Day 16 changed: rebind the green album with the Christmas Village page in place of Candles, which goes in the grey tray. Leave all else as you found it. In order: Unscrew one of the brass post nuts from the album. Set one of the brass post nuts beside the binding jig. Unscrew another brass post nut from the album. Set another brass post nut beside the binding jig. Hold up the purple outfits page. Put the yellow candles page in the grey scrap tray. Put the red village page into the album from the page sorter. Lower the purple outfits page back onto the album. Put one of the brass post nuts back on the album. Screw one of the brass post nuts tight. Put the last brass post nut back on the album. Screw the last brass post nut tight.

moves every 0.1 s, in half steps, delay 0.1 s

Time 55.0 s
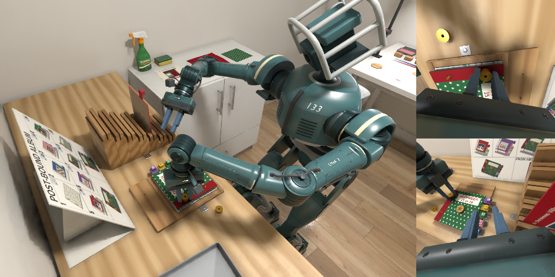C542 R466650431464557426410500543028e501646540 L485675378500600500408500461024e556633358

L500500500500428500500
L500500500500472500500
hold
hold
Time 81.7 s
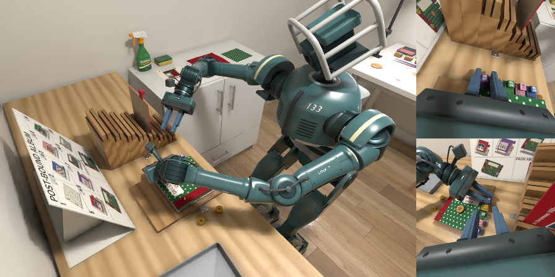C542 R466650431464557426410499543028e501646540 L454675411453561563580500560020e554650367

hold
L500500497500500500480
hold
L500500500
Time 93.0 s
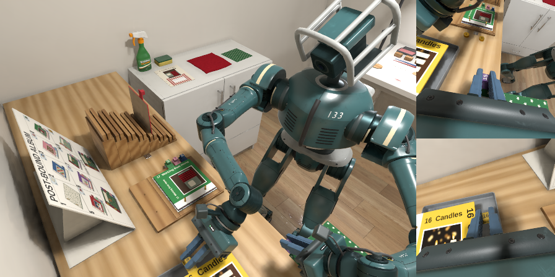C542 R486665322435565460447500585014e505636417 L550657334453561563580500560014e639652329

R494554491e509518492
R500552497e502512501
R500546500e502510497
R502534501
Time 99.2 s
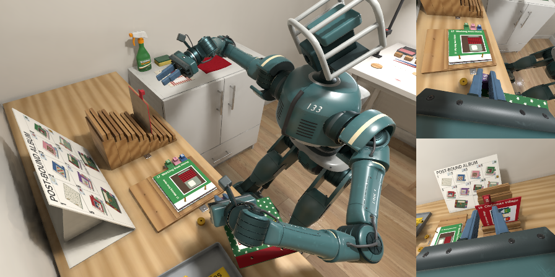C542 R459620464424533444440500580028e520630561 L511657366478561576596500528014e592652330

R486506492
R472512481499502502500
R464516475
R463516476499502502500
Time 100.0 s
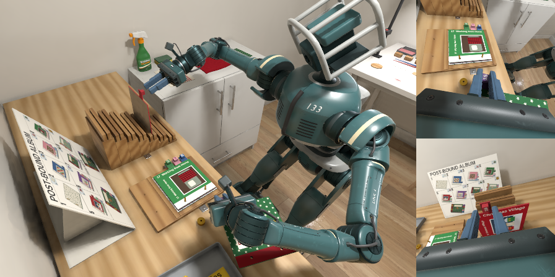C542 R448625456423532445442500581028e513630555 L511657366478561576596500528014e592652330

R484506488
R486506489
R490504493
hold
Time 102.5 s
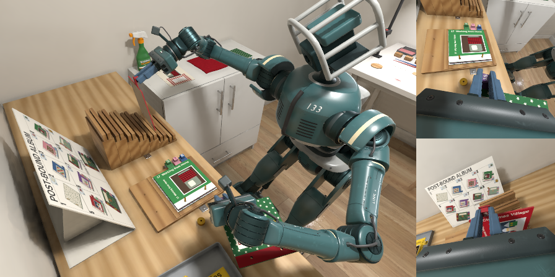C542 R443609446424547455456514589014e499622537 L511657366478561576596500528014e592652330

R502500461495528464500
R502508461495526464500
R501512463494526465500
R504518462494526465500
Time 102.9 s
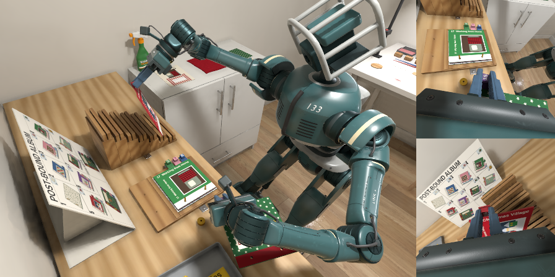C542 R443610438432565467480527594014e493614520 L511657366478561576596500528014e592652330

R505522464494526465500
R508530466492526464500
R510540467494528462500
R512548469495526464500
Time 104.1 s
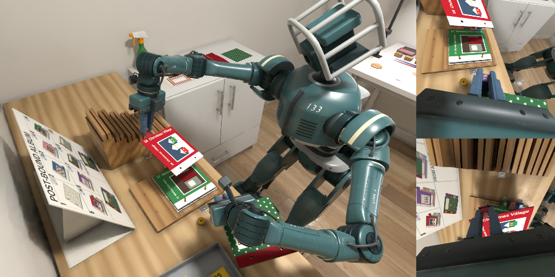C542 R452642418488597481558522578014e489619490 L511657366478561576596500528014e592652330

R527582485494524465500
R527582485494524465500
R525578484493524467500
R521568486495520471500
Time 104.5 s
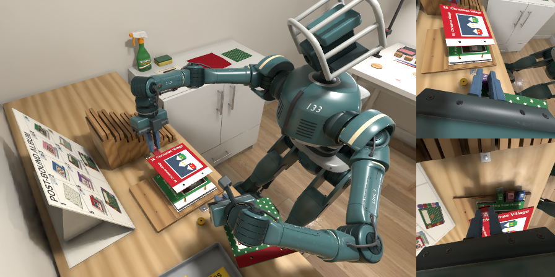C542 R458660415510597477575508566014e488630489 L511657366478561576596500528014e592652330

R514548491497514480500
R509524494499506489500
hold
hold
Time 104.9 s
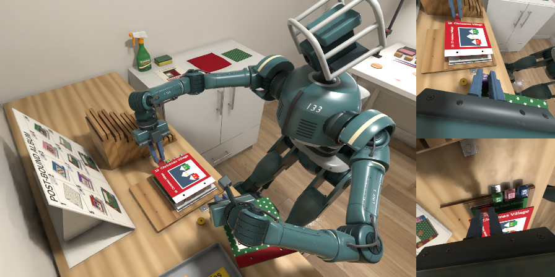C542 R460669413520594473581500559014e488637489 L511657366478561576596500528014e592652330

R503506502
R503510502503500500500
R503508502
hold
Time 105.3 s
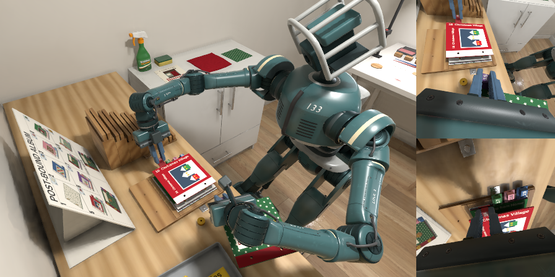C542 R461670413520595475581499559014e488637489 L511657366478561576596500528014e592652330

hold
hold
R500506500
R500512503
R500514503
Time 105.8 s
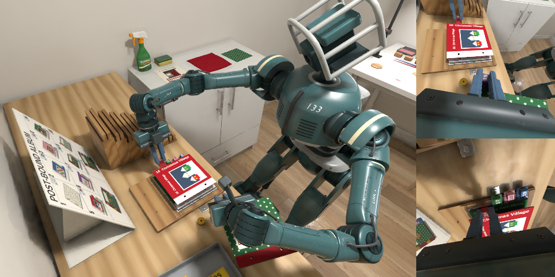C542 R461671413520595475581499559014e488638489 L511657366478561576596500528014e592652330

R500512500
R500512500
R500514500
R500514500
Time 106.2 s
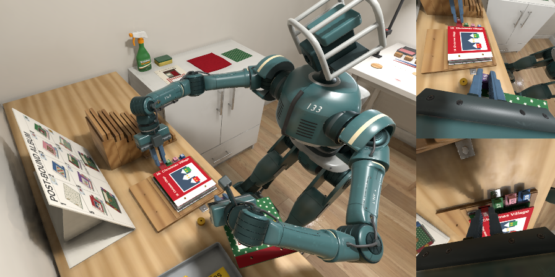C542 R461674414520595475581499559014e488639489 L511657366478561576596500528014e592652330

R500512500
hold
hold
hold
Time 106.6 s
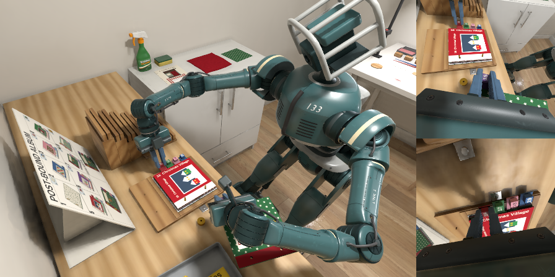C542 R461676414520595475581499559014e488640490 L511657366478561576596500528014e592652330

R500500500500500500510
R500500500500500500505
hold
hold
R499488502
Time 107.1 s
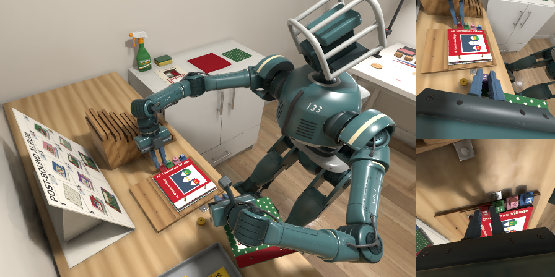C542 R461676414520595475581499559019e488640490 L511657366478561576596500528014e592652330

R498468503500498500500
R498456509500490507509
R500460513497476520500
R501470518496464532500
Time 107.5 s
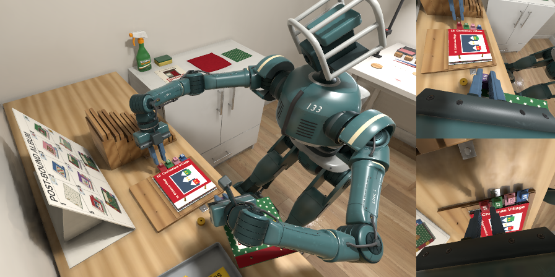C542 R461671414519595475579500561019e488637490 L511657366478561576596500528014e592652330

R500480520495454539500
R501482521496450542500
R503484520496450542500
R503484520496450545500
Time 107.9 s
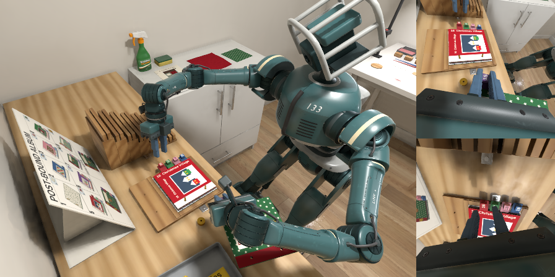C542 R461665418500597475553521582028e487635498 L511657366478561576596500528014e592652330

R502484517494450544500
R502482517496450542500
R505482516496450542500
R505482516496450542500
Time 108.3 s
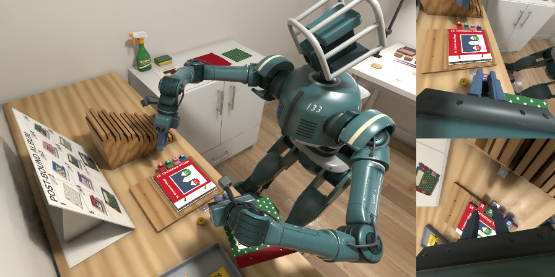C542 R461662422479592468510534593028e488635509 L511657366478561576596500528014e592652330

R505480516494448544500
R506480515494450544500
R506480515496450542500
R506480515496450542500
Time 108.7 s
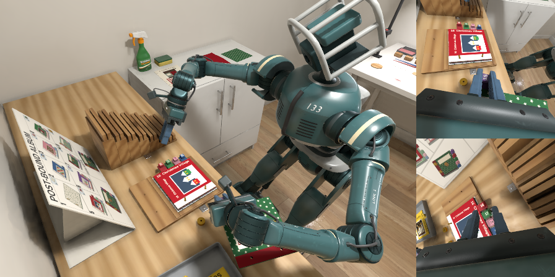C542 R463657426465582455465533587028e491636521 L511657366478561576596500528014e592652330

R509480514494450544500
R510480513494450544500
R512478514496448542500e533496563
R510482513495454536500
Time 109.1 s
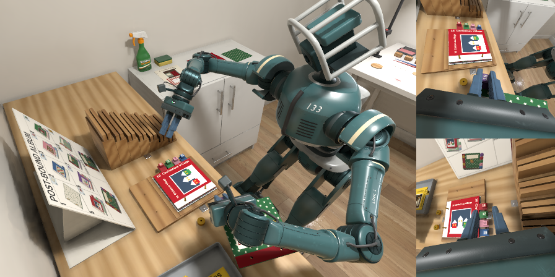C542 R464653429460568438427517566028e496637534 L511657366478561576596500528014e592652330

R507486510495466529500
R505492506498478519500
hold
hold
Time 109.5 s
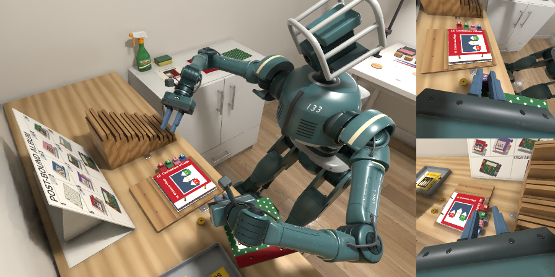C542 R466650431464558427410500544028e502637542 L511657366478561576596500528014e592652330

hold
hold
L481502515500496500500
L460506532498492499500
L442510546498488499500
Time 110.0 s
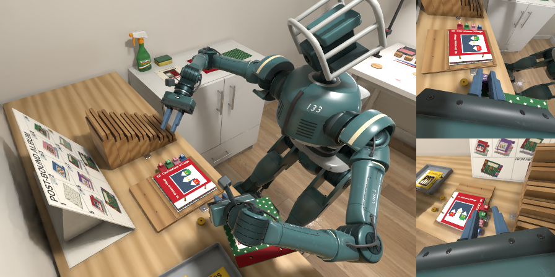C542 R466650431464557426410500543028e502637542 L509657367477561576596500529014e592652330

L431510553500486500500
L426512557500484500500
L428512558498484499500
L428512558498484499500
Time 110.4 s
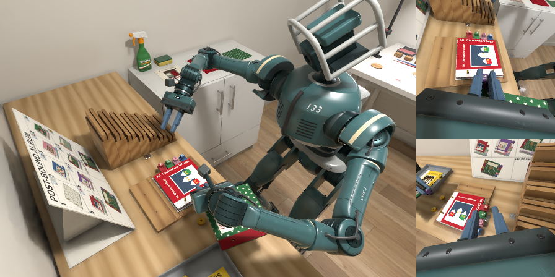C542 R466650431464557426410500544028e502637542 L495659378470561573592500538014e582652335

L427512555500484500500
L426512557500484500500
L429514557498486499500
L433514555498488499500
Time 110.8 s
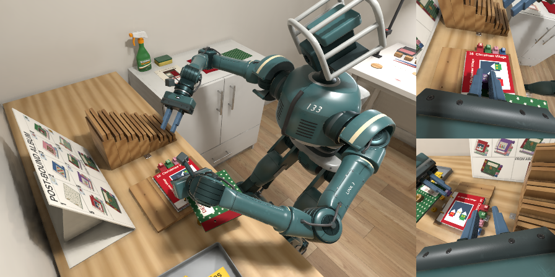C542 R466650431464558426410500544028e502637542 L480662390463561569588499548014e572652343

L438514548500488500500
L443514545500490500500
L447514543500492500500
L448514541497492500500
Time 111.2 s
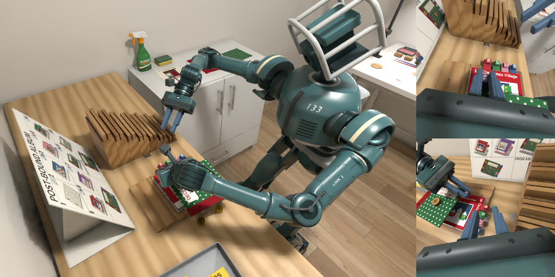C542 R466650431464557426410500544028e502637542 L467665401457562566584499555014e562650353

L451514541498492499500
L458514536500494500500
L465512529500494500500
L481506515
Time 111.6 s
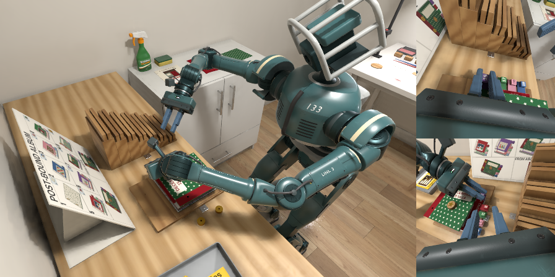C542 R466650431464557426410500544028e502637542 L456668409454562564581500559014e555648364

L494500505
hold
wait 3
L500500497
hold
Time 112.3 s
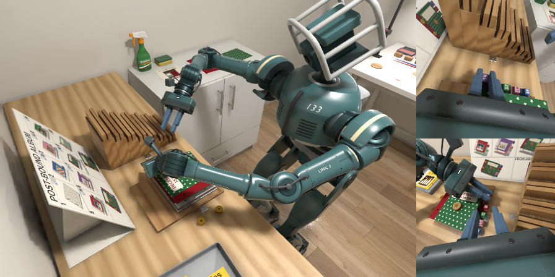C542 R466650431464557426410500544028e502637542 L454669411453562563580500560014e553647367

hold
hold
L500506497
L499510494500498497500
L500510497
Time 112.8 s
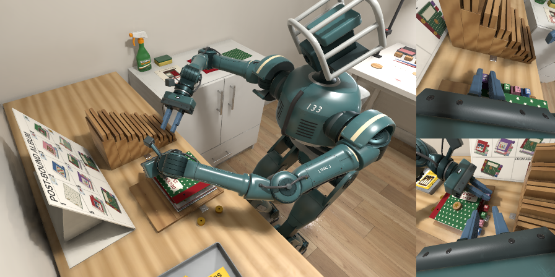C542 R466650431464557426410500544028e502637542 L453669411453562563580500560014e553647367

hold
L500500500498500499500
hold
hold
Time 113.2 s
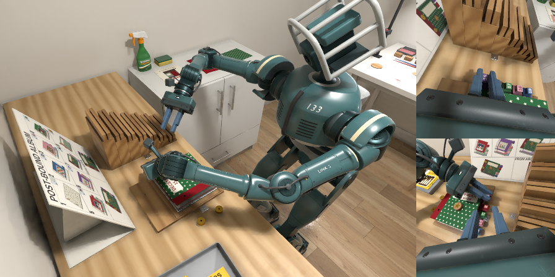C542 R466650431464557426410500544028e502637542 L453670410453562562579499561014e553648367

L502500501
L503500502
hold
hold
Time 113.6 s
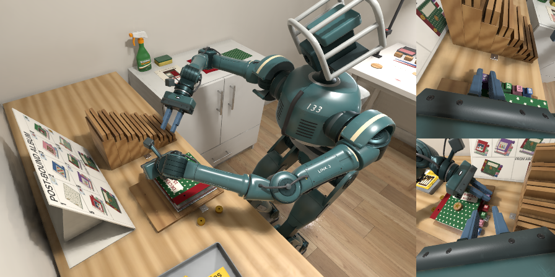C542 R466650431464557426410500544028e502637542 L453670411453562562579499561014e553648367

hold
L501506498
L502512501
L502516501
L500516500
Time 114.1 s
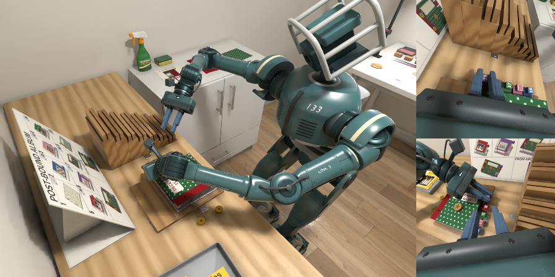C542 R466650431464557426410500544028e502637542 L454672411453562562579499561014e553648367

L501516498
L500514500
hold
hold
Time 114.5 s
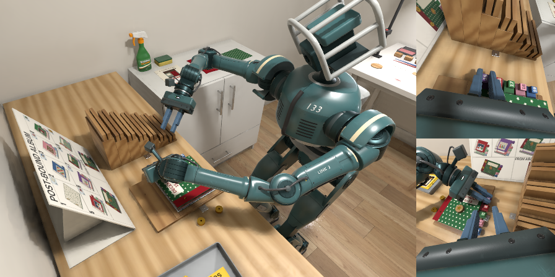C542 R466650431464557426410500544028e502637542 L454675411453563562579499561014e554650367

hold
L499500502
hold
L499498502
hold
L498498499
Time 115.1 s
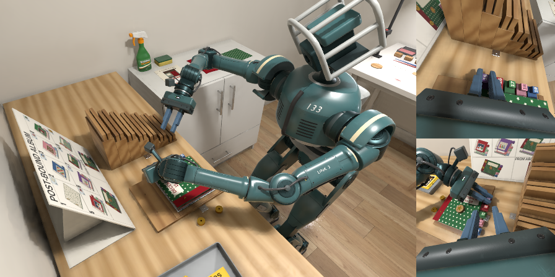C542 R466650431464557426410500544028e502637542 L453675411453563562579499561014e553650368

L501498498
hold
L503500500
L504500501
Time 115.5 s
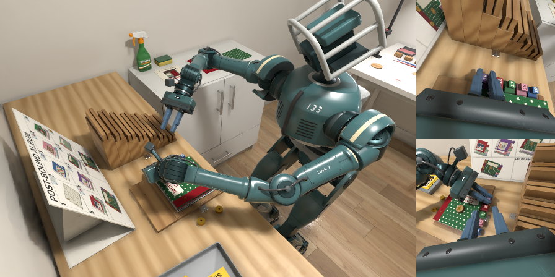C542 R466650431464557426410500544028e502637542 L454675411453562562579499561014e554650367

L503500502
hold
hold
L499500502
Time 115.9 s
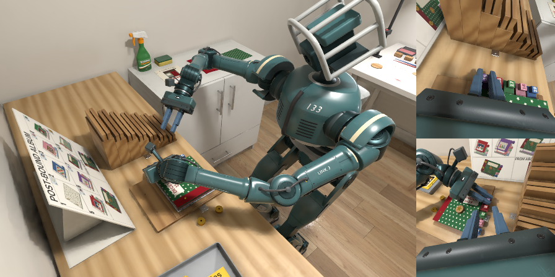C542 R466650431464557426410500544028e502637542 L454675411453562562579499561014e554650367

L497500500
L498498499
hold
L501500498500500500500
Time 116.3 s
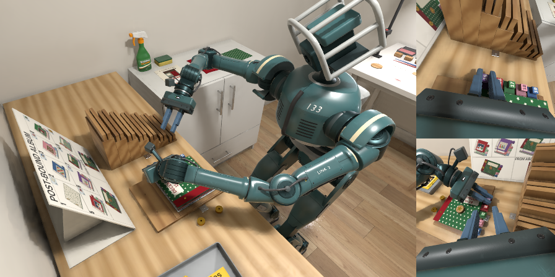C542 R466650431464557426410500544028e502637542 L454675411453562562579499561014e554650367

L501504498502500501500
hold
L500504500503500500500
hold
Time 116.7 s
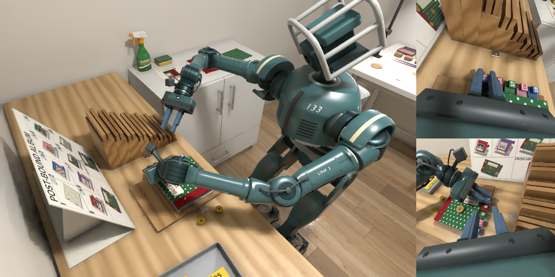C542 R466650431464557426410500544028e502637542 L454675411452561563579500561014e554651367

hold
L500504500500500500510
L500504500500500500505
hold
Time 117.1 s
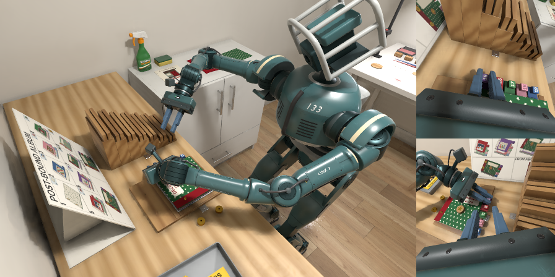C542 R466650431464557426410500544028e502637542 L454675411452561563579500561014e554651367

hold
hold
hold
L505484496
L510466490
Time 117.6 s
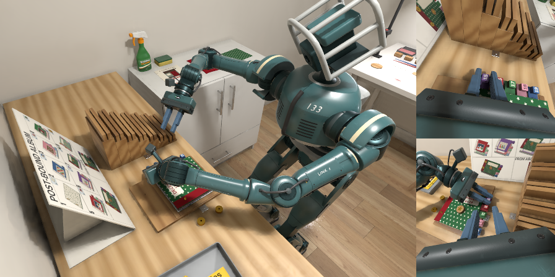C542 R466650431464557426410500544028e502637542 L454675411452560563579499561019e554651367

L517456481499494492500
L527462468497488480519
L543482450495478464500
L557504435492466451500
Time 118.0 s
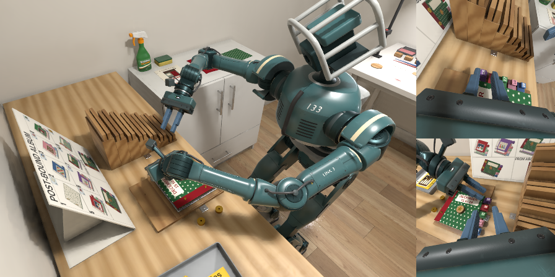C542 R466650431464557426410500544028e502637542 L458667406454566560575493566028e556647362

L566516427490456444500
L568516428489454446500
L567516425486450446500
L567516425483448449500
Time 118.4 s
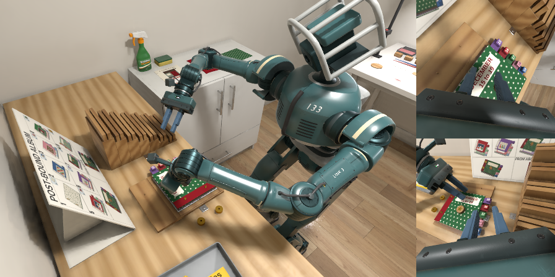C542 R466650431464557426410500544028e502637542 L472670390468585541543474586038e561641352

L570514425480446454500
L570512425477446457500
L567512425475444461500
L565512429474444465500
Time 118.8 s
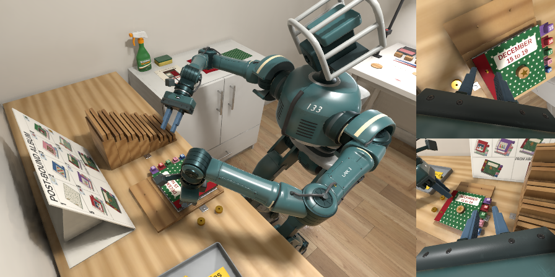C542 R466650431464557426410500544028e502637542 L487673374485597518498481598038e566635346

L553508440477454475500
L540506458482468481500
L520502477490482490500
L506502492
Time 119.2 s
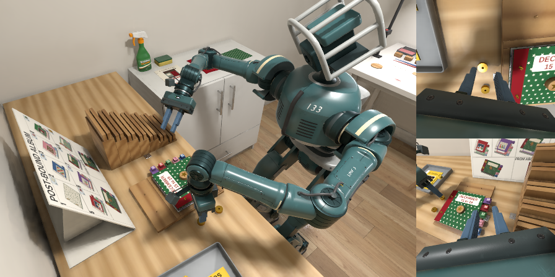C542 R466650431464557426410500544028e502637542 L497675363500600501466499594038e569632343

hold
hold
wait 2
L499500502
hold
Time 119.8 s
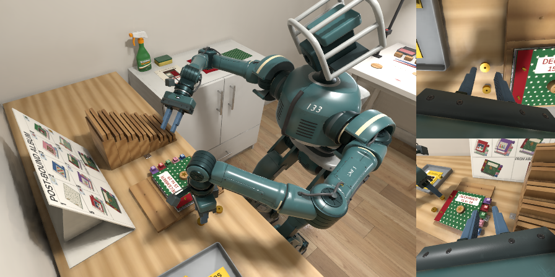C542 R466650431464557426410500544028e502637542 L497675363500600500465500594038e569632342

L500500503
hold
L500500500
hold
L500510500
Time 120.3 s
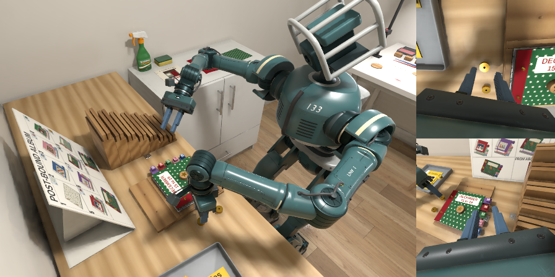C542 R466650431464557426410500544028e502637542 L497675363500600500465500594038e569632342

L500524500
L501536498
L500534497
L501530498
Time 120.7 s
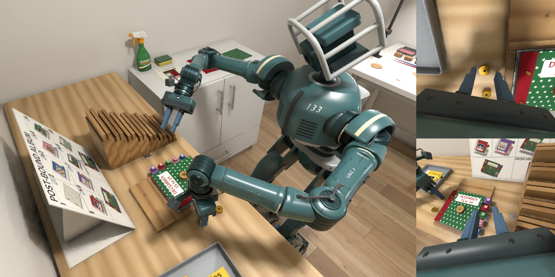C542 R466650431464557426410500544028e502637542 L497680363500600501465499594038e569634342

L500524500
L500516500
L500508500
hold
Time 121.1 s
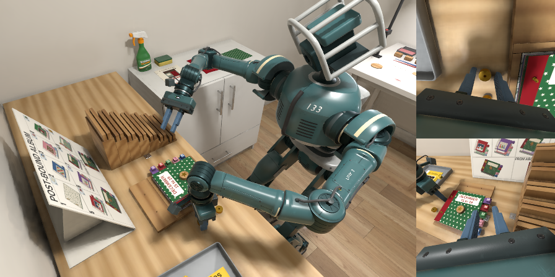C542 R466650431464557426410500544028e502637542 L497685363500600500465500594038e570636342

hold
L500500500498500499483
hold
L500500500500500500500
hold
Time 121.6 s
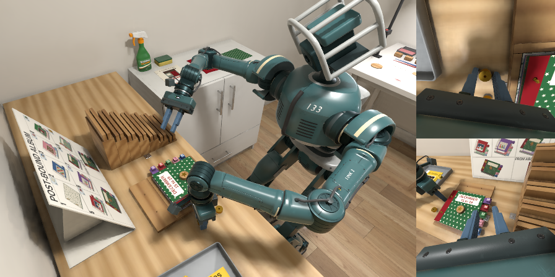C542 R466650431464557426410500544028e502637542 L498685362501600500465500594026e569636342

hold
hold
L500500500500500500495
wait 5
L500478500500476500500
L499454502500450500500
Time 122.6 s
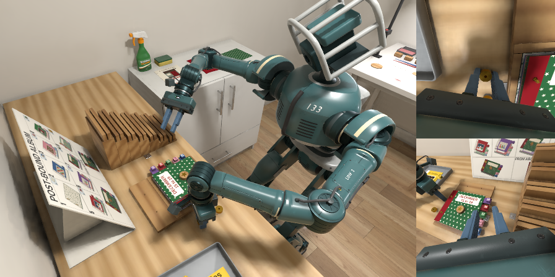C542 R466650431464557426410500544028e502637542 L498685362500600500463500593024e569637342

L498434503500428500500
L496432505498414499500
L490448513498406499500
L483470522500404500500
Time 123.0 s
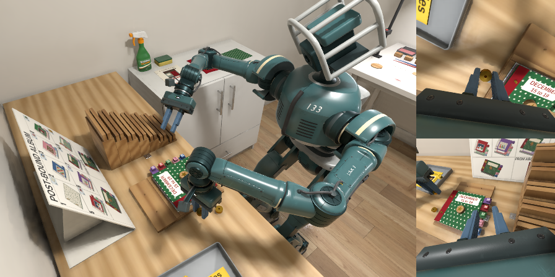C542 R466650431464557426410500544028e502637542 L497671363500600500419500559024e568631343

L475488529500402500500
L473496532500402500500
L472500534500402500500
L473498532500402500500e474506533
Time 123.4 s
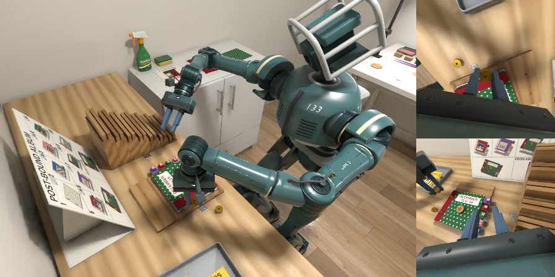C542 R466650431464557426410500544028e502637542 L492669370500600500400500492024e563629349

L473498532500402500500
L476500532500408500500
L479500527500426500500
L485498519500446500500
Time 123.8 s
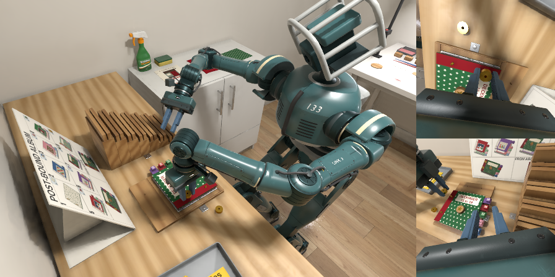C542 R466650431464557426410500544028e502637542 L486669376500600500428500430024e558629356

L491498508500470500500
hold
hold
hold
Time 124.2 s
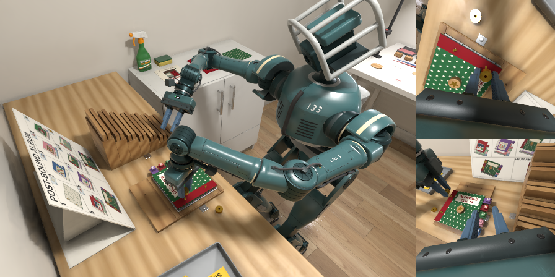C542 R466650431464557426410500544028e502637542 L485668378500600500442500418024e556629359

hold
hold
hold
L501500498
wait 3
L500514500
